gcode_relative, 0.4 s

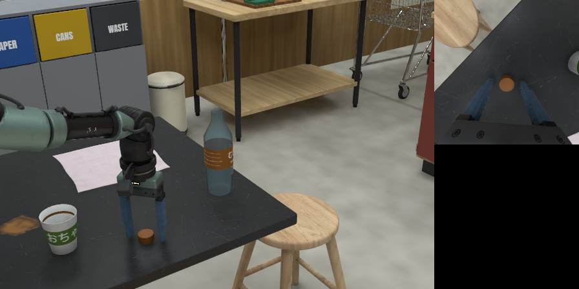R 447 94 17, 0 0 -100, -100 3 0, 60. Camera 823 -746 640, -23 87 -43, 97 24 -3

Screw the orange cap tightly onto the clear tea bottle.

G91 G1 X-0.4 Y0.7 Z-1.5 A0.0 B0.0 C0.0 S20.0
